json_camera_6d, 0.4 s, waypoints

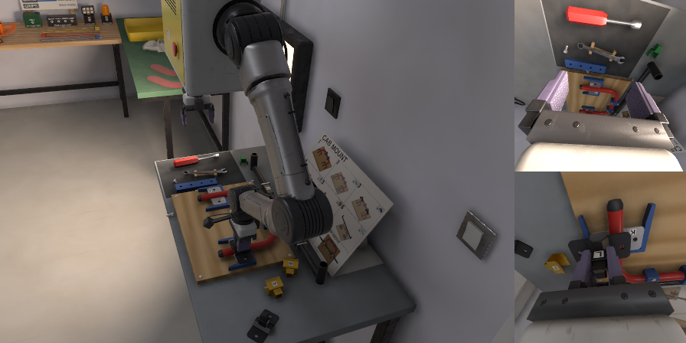R -47 215 1234, -6 81 58, -37 -56 75, 22. L -227 -195 1567, -1 88 48, 94 -16 32, 94. Base. Camera 993, 6 -81 -58
{"right": {"position": [-0.047, 0.215, 1.234], "rotation": [-0.928, 0.170, -0.331, -0.367, -0.555, 0.746], "gripper": 0.022}, "left": {"position": [-0.227, -0.195, 1.567], "rotation": [-0.354, -0.449, 0.820, 0.935, -0.158, 0.317], "gripper": 0.094}, "base": [0.000, 0.000, 0.000]}

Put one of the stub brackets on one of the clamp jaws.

{"right": {"position": [-0.052, 0.200, 1.262], "rotation": [-0.936, 0.156, -0.314, -0.345, -0.565, 0.749], "gripper": 0.000}, "left": {"position": [-0.227, -0.195, 1.566], "rotation": [-0.354, -0.448, 0.821, 0.935, -0.158, 0.317], "gripper": 0.094}, "base": [0.000, 0.000, 0.000]}
